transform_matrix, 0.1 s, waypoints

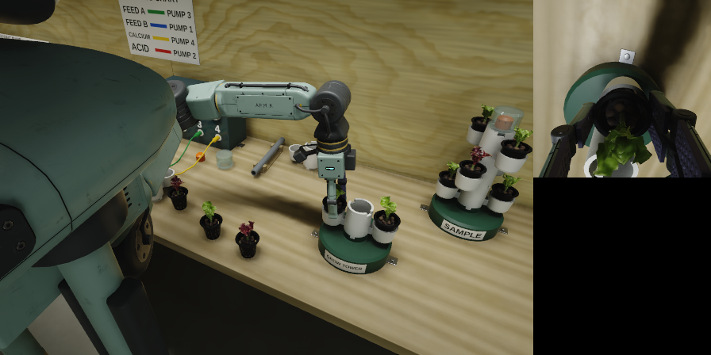R 581 -302 117, 1 -14 -99, 100 4 0, 55. Base. Camera -35 -355 606, 77 28 -57, 33 -94 -1
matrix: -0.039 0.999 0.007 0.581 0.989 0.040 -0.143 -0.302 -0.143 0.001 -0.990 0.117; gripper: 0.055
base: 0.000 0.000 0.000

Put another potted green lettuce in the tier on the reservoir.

matrix: -0.039 0.999 0.006 0.581 0.988 0.040 -0.146 -0.302 -0.146 0.000 -0.989 0.118; gripper: 0.074
